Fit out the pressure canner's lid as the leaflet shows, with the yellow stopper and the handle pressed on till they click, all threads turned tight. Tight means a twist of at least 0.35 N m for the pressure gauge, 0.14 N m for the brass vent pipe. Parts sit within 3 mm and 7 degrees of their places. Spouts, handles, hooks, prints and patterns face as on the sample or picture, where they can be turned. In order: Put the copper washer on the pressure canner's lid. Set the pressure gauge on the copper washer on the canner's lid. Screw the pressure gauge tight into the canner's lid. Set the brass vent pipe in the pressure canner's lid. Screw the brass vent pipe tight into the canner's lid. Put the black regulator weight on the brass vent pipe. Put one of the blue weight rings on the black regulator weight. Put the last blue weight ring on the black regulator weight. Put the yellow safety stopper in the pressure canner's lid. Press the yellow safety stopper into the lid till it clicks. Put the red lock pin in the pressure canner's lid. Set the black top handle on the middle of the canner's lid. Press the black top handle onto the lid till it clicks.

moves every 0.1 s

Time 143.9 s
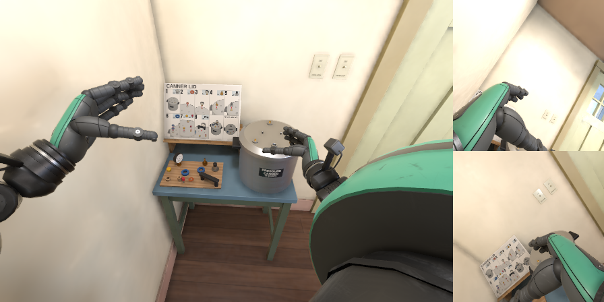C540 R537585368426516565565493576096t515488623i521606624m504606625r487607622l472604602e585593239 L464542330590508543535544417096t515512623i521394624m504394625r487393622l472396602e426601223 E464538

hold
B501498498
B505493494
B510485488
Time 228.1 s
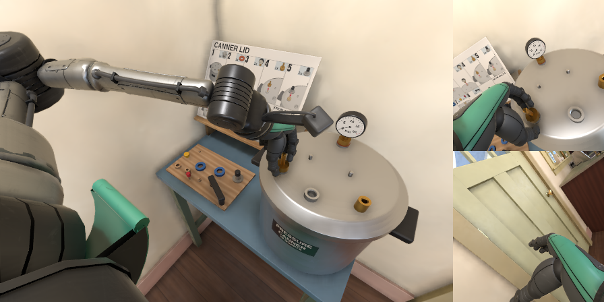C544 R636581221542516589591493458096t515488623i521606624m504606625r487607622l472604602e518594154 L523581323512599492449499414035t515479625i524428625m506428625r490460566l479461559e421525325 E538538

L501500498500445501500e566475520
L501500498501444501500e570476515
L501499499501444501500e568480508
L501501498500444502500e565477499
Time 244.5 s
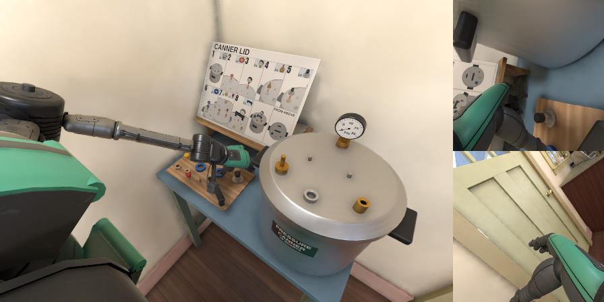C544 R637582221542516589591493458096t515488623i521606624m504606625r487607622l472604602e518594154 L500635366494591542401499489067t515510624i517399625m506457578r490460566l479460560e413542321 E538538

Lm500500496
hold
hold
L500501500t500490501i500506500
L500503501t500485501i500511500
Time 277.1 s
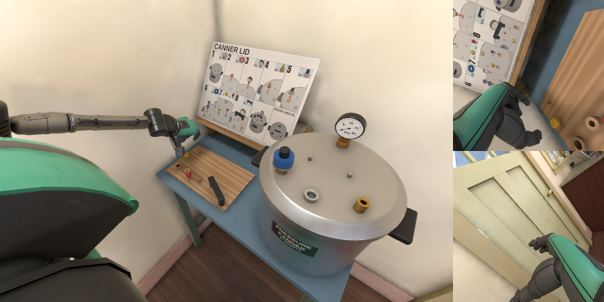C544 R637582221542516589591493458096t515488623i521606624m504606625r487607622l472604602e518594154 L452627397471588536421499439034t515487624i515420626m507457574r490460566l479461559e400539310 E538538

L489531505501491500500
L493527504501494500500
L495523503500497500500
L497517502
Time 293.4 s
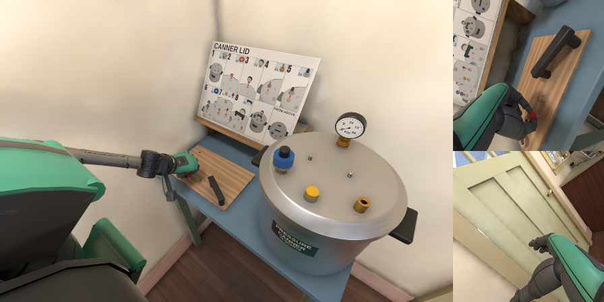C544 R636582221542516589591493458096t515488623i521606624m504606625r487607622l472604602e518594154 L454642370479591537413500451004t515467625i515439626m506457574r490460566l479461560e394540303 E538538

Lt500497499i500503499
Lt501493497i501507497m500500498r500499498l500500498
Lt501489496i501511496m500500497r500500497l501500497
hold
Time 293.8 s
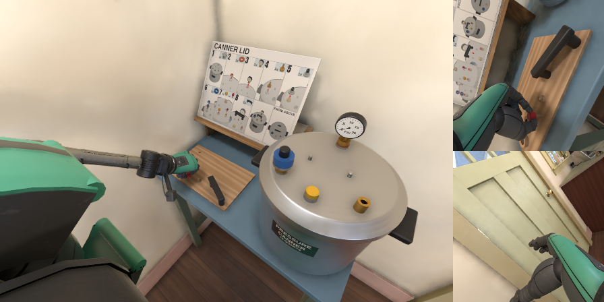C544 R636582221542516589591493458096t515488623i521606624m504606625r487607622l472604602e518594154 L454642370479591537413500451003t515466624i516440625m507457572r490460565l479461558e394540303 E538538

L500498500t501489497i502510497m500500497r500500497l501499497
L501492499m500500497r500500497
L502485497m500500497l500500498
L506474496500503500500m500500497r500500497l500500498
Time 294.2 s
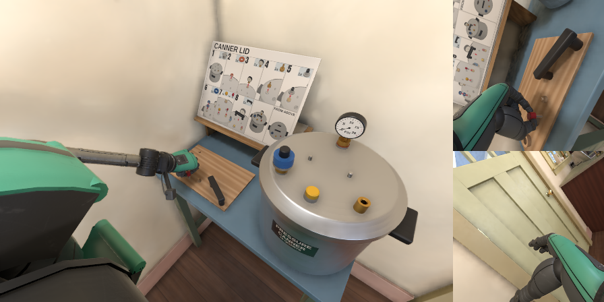C544 R636582221542516589591493458096t515488623i521606624m504606625r487607622l472604602e518594154 L454639369479591537413500451002t515466624i516440625m507456569r491460561l479460555e393539301 E538538

L510466494500506500500
L518459493500510501500m500500497r499500497l500499498
L524455491500513501500
L529455490499515500500m500500497r500499498l500499498
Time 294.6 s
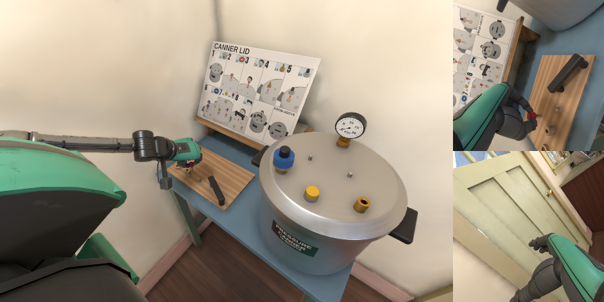C544 R636582221542516589591493458096t515488623i521606624m504606625r487607622l472604602e518594154 L461623367483590540407499462002t515466624i516440625m507456566r490460558l479460553e390533297 E538538

L531456489499515500500
L533458488500516500500
L534459486500517500500m500499498r499499499l500499499
L534460485500517500500
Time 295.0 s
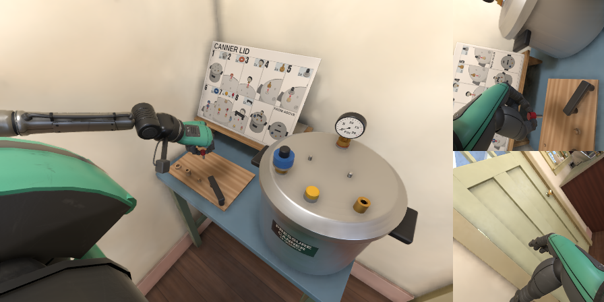C544 R636582221542516589591493458096t515488623i521606624m504606625r487607622l472604602e518594154 L475605362492590542401499484002t515466624i516440625m507456564r490459557l479459551e390529296 E538538

L535461484499517500500
L536462483499518499500t502489497r500498499
L536463482500518499500
L536464481500518500500
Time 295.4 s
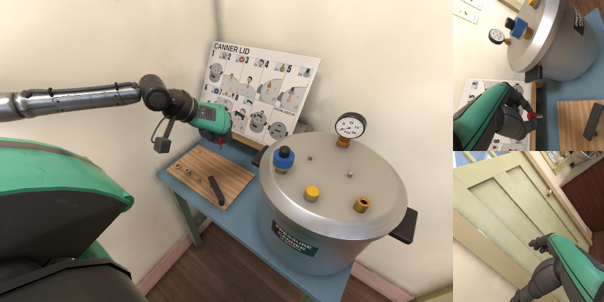C544 R636582221542516589591493458096t515488623i521606624m504606625r487607622l472604602e518594154 L490589355504590543400500509003t516466624i516440625m507455562r490457556l478458551e392530300 E538538

L536465480500518500500
L536466478499518500500
L536467477500518500500
L536468476500519500500
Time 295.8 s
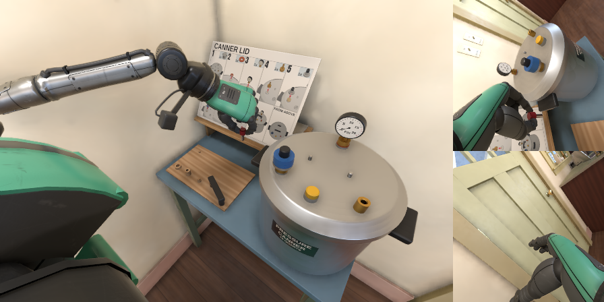C544 R636582221542516589591493458096t515488623i521606624m504606625r487607622l472604602e518594154 L506575346514590540406499535003t516466624i516440625m507455562r490457556l478458551e399534309 E538538

L536469475500519500500
L536470473499518500500e532503529
L536472472499517500500
L536473470500518499500
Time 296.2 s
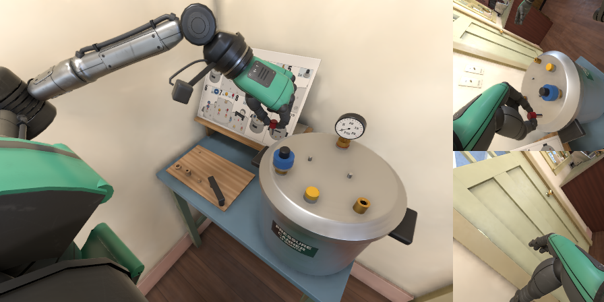C544 R637582221542516589591493458096t515488623i521606624m504606625r487607622l472604602e518594155 L521562335524591535419499558003t516466624i516440625m507455562r490457556l478458551e412536321 E538538

L536476468500518499500
L536478466500517500500
L535482464500516500500e544497519
L535487462500516499500e543496515
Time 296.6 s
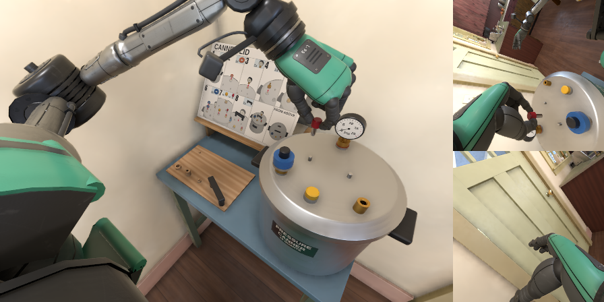C544 R637582221542516589591493458096t515488623i521606624m504606625r487607622l472604602e518594155 L537553320532591528436499577003t516466624i516440625m507455562r490457556l478458551e430536330 E538538

L533494461500516499500e543496511
L530504461499515500500
L526514464499513500500
L519525472500512500500
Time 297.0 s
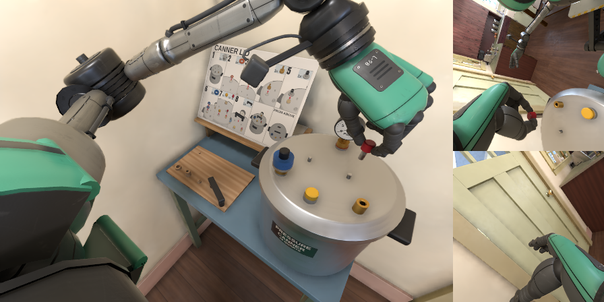C544 R637583221542516589591493458096t515488623i521606624m504606625r487607622l472604602e518594155 L550555304537591520454500589003t516466624i516440625m507455562r490457556l478458551e447537334 E538538

L512530481500510499500
L506531489500508499500
L503528495499505499500
L501523498500503500500
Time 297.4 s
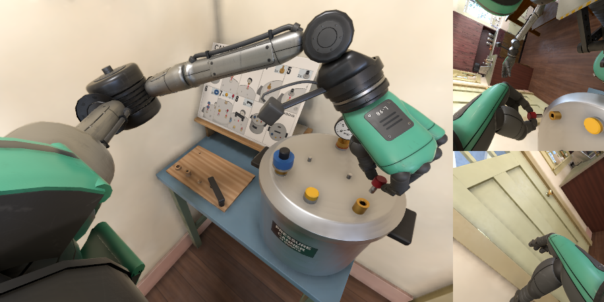C544 R637583221542516589591493458096t515488623i521606624m504606625r487607622l472604602e518594155 L554567298540591515465500593003t516466624i516440625m507455562r490457556l478458551e451543334 E538538

L500518500500501500500e497505500
L500510500
hold
hold
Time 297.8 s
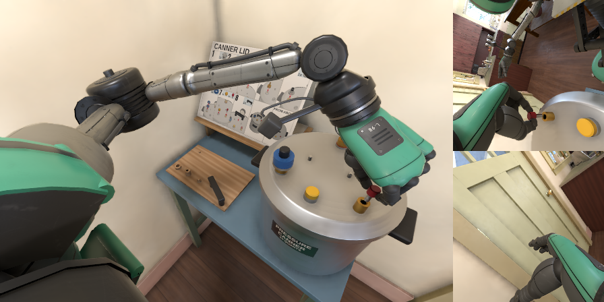C544 R636582221542516589591494458096t515488623i521606624m504606625r487607622l472604602e518594154 L553572297540591515465500594003t516466624i516440625m507455562r490457556l478458551e450544334 E538538

hold
L499502501499500500500
L499504503498500499500
L499507502
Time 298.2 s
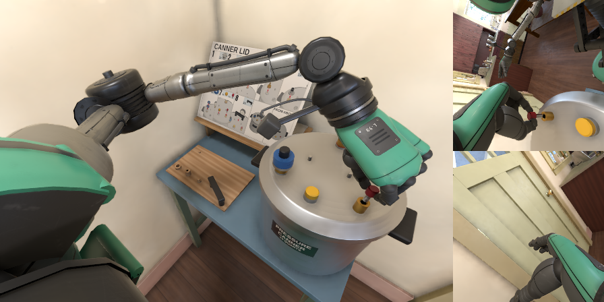C544 R637582221542516589591493458096t515488623i521606624m504606625r487607622l472604602e518594155 L553573298540590514465501594003t516466624i516440625m507455562r490457556l478458551e449545334 E538538

L499508501
L500510500
L500510500
L500509500
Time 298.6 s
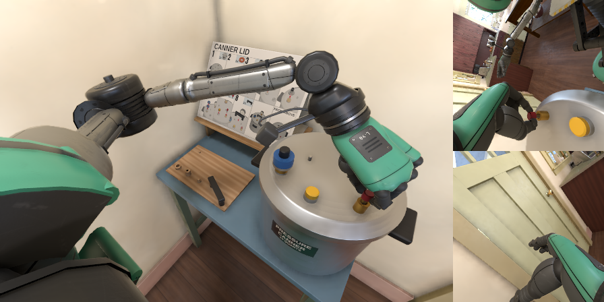C544 R637582221542516589591493458096t515488623i521606624m504606625r487607622l472604602e518594155 L553577298541590513465502594003t516466624i516440625m507455562r490457556l478458551e448547334 E538538

L500508500
L500505500
hold
hold
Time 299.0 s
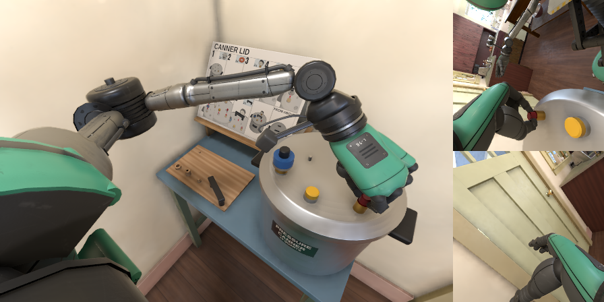C544 R637582221542516589591493458096t515488623i521606624m504606625r487607622l472604602e518594154 L553579298541590513465502594003t516466624i516440625m507455562r490457556l478458551e448548333 E538538

L500500500500499500500t501492498i500508498
Lt500497499i500503499
L500500500500499500500t500501500i500499500
L500499500500499500500t500502500
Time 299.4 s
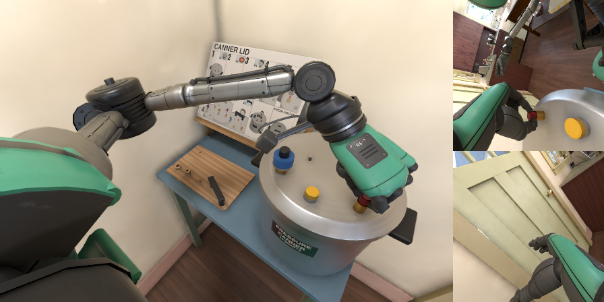C544 R637582221542516589591493458096t515488623i521606624m504606625r487607622l472604602e518594154 L553579298540590514464502593005t516467624i516439626m507455562r490457556l478458551e448548333 E538538

L500499500500498500500t500502500i500498500
Lt500502500i500498500
L500499499500498500500t500506500i500494500m500500502r500501501l500501501
L500497500t500510500i500491500r500501502
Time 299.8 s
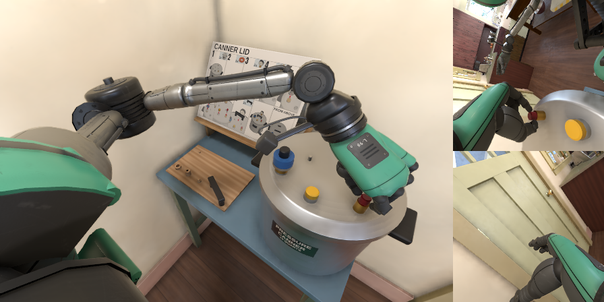C544 R637582221542516589591493458096t515488623i521606624m504606625r487607622l472604602e518594154 L553579298540590515462502592011t516471624i516435626m507455563r490457556l478459551e447547333 E538538

L499488502m500501509r500502506l501502505
L497478506500499500500i499495500m500501509r500501504l500501503
L491473517499495500500r500501507l501501506
L484473530498490500500m499500504e478486498
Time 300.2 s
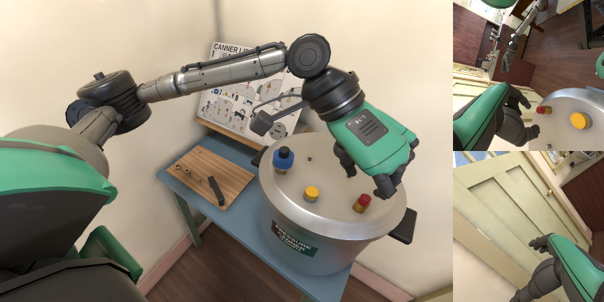C544 R636582221542516589591494458096t515488623i521606624m504606625r487607622l472604602e517594155 L551570303539591516457503590020t515478624i515428626m507457572r490459563l478460556e445545334 E538538

L477476538498486500500r500501504l501501504e468486495
L471481541498484501500r500500502l500500502e463489492
L466486540498484501500e460492489
L464491538498483500500e457493485
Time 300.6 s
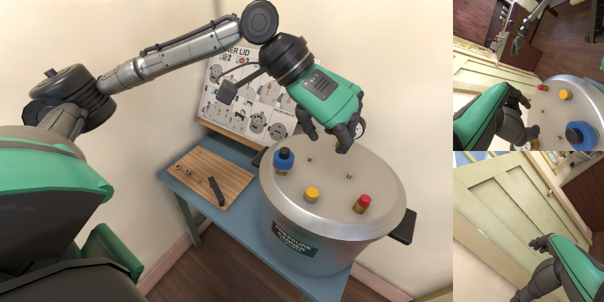C544 R637582221542516589591493458096t515488623i521606624m504606625r487607622l472604602e518594155 L538563320535591522438505578021t515478624i515428626m506457574r490459566l478461559e431540331 E538538

L461495536498482500500m500500501
L458500534498481500500
L457506530498481500500
L457511527498481500500
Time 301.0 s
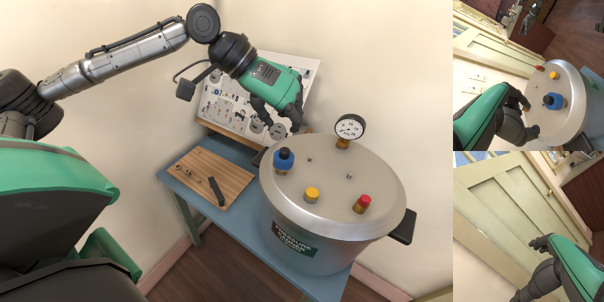C544 R637582221542516589591493458096t515488623i521606624m504606625r487607622l472604602e518594155 L521564335529592527419508558021t515478624i515428626m506457574r490459566l478461559e412538321 E538538

L457516524498482500500
L458521521498482500500
L460526518498481500500
L462531515498481499500e474491465
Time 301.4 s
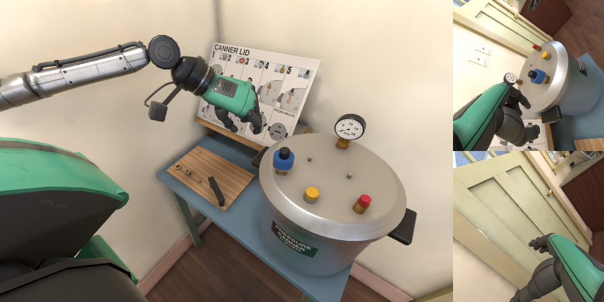C544 R637582221542516589591493458096t515488623i521606624m504606625r487607622l472604602e518594155 L503574343521593531406510534021t515478624i515428626m506457574r490459566l478461559e397533306 E538538

L465536512498481499500e478492467
L467539511498481499500e483490471
L470544509498481499500
L474547508499481499500
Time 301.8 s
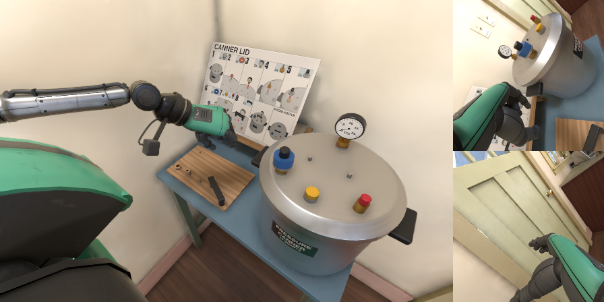C544 R637582221542516589591493458096t515488623i521606624m504606625r487607622l472604602e518594155 L489591348514593533401512507021t515478624i515428626m506457574r490459566l478461559e389528295 E538538

L479548506499482499500
L482548505499483499500
L486547504499484498500e502512505
L490544504500486498500e500524504
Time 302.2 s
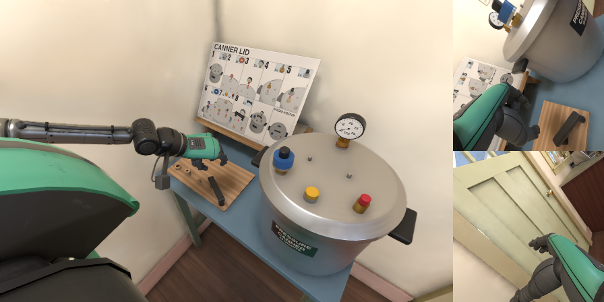C544 R637582221542516589591493458096t515488623i521606624m504606625r487607622l472604602e518594154 L482611349508594534403514483021t515478624i515428626m506457574r490459566l478461559e389528294 E538538

L493541504500487499500
L495540503500488499500
L497536502500490499500
L499531501500493499500
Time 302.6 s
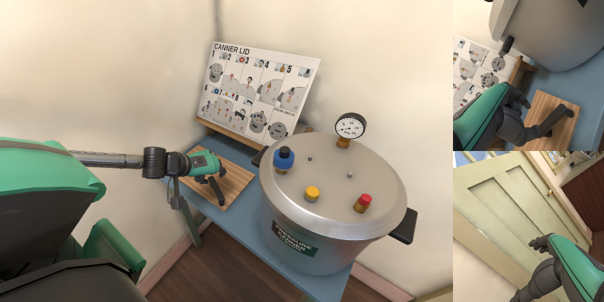C544 R637582221542516589591493458096t515488623i521606624m504606625r487607622l472604602e518594154 L480627350504594534406516469021t515478624i515428626m506457574r490459566l478461559e390538297 E538538

L499525501500495500500
L499521502
L499514502e506501510
hold
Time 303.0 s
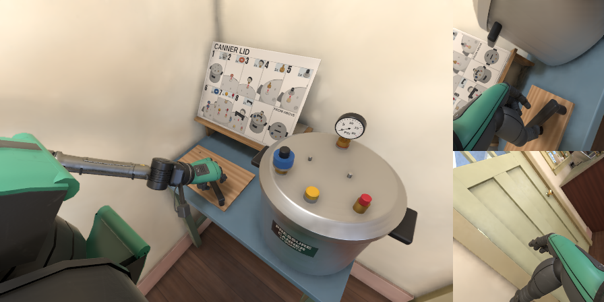C544 R637582221542516589591493458096t515488623i521606624m504606625r487607622l472604602e518594154 L480634351503594534407516466021t515478624i515428626m506457574r490459566l478461559e393542301 E538538

hold
hold
L501500500
L501505500501500500500
L502509501
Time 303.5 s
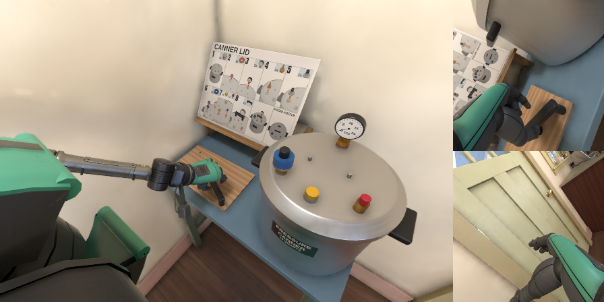C544 R637582221542516589591493458096t515488623i521606624m504606625r487607622l472604602e518594155 L480635351503594535407516466021t515478624i515428626m506457574r490459566l478461559e393542302 E538538

L502511502
L501511502
L500510502
L500508502
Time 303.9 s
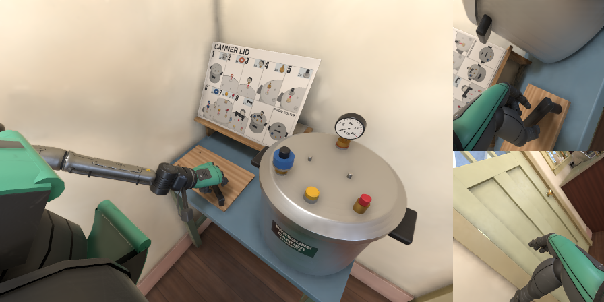C544 R637582221542516589591493458096t515488623i521606624m504606625r487607622l472604602e518594154 L480640351503594535407516466021t515478624i515428626m506457574r490459566l478461559e396542306 E538538

L500504501501500499500
hold
L500500500500500500500
hold
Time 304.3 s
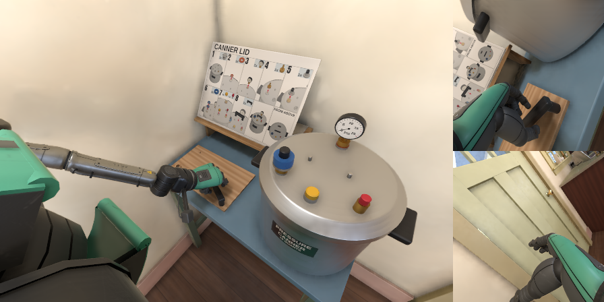C544 R637582221542516589591493458096t515488623i521606624m504606625r487607622l472604602e518594155 L480641352504593536407516466021t515478624i515428626m506457574r490459566l478461559e397542307 E538538

hold
Lt500497500i500503500
Lt500495500i500506500
hold
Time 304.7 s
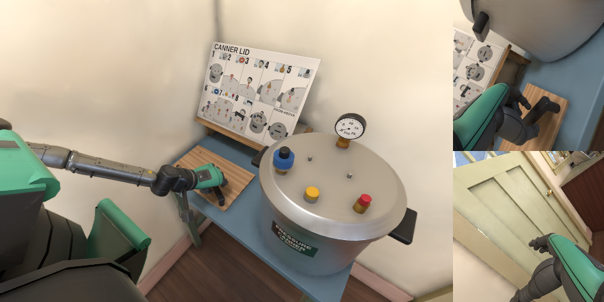C544 R637582221542516589591493458096t515488623i521606624m504606625r487607622l472604602e518594155 L480641352503593535407516466016t516475624i515431626m506457574r490459566l478461559e397542307 E538538

Lt500496500i500506500
Lt499496500i500506500
Lt499496500i500506500
Lt499496500i500506500
